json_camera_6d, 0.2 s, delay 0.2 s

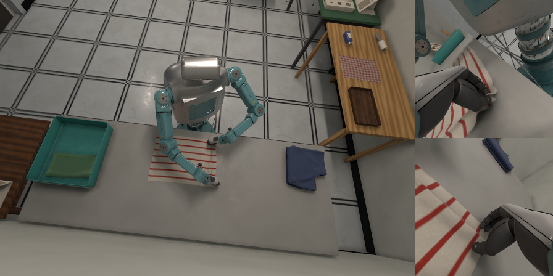R 23 312 1365, -19 43 88, 98 16 13, 39, tips 15 19 124, 21 72 125, 4 74 126. L 40 42 1483, -6 38 92, 99 11 2, 0, tips 15 -40 123, 21 -55 124, 4 -54 124. Base. Camera 2195, 6 -38 -92
{"right": {"position": [0.023, 0.312, 1.365], "rotation": [0.090, -0.887, 0.453, 0.978, 0.163, 0.126], "gripper": 0.039, "thumb": [0.015, 0.019, 0.124], "index": [0.021, 0.072, 0.125], "middle": [0.004, 0.074, 0.126]}, "left": {"position": [0.040, 0.042, 1.483], "rotation": [0.097, -0.917, 0.387, 0.993, 0.113, 0.018], "gripper": 0.000, "thumb": [0.015, -0.040, 0.123], "index": [0.021, -0.055, 0.124], "middle": [0.004, -0.054, 0.124]}, "base": [0.000, 0.000, 0.000]}

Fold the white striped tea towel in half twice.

{"right": {"position": [0.033, 0.314, 1.367], "rotation": [0.089, -0.887, 0.453, 0.978, 0.164, 0.130], "gripper": 0.041, "thumb": [0.015, 0.019, 0.125], "index": [0.021, 0.077, 0.126], "middle": [0.004, 0.074, 0.126]}, "left": {"position": [0.040, 0.043, 1.484], "rotation": [0.097, -0.917, 0.387, 0.993, 0.113, 0.018], "gripper": 0.000, "thumb": [0.017, -0.053, 0.117], "index": [0.020, -0.046, 0.121], "middle": [0.004, -0.052, 0.123]}, "base": [0.000, 0.000, 0.000]}
